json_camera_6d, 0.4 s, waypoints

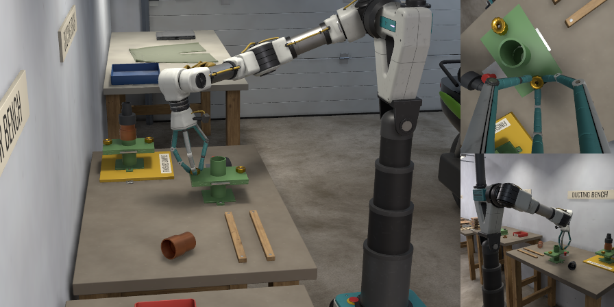R -111 51 2237, 19 92 34, -82 34 -46, 24, tips 0 -20 199, 15 9 199, -15 10 198. Camera 1707, 0 -94 -33
{"arm": {"position": [-0.111, 0.051, 2.237], "rotation": [0.539, 0.191, -0.820, -0.819, 0.343, -0.459], "gripper": 0.024, "thumb": [0.000, -0.020, 0.199], "index": [0.015, 0.009, 0.199], "middle": [-0.015, 0.010, 0.198]}}

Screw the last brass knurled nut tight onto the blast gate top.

{"arm": {"position": [-0.109, 0.052, 2.238], "rotation": [-0.460, 0.406, -0.790, -0.865, -0.004, 0.502], "gripper": 0.010, "thumb": [0.000, -0.007, 0.196], "index": [0.003, 0.001, 0.194], "middle": [-0.006, -0.003, 0.195]}}
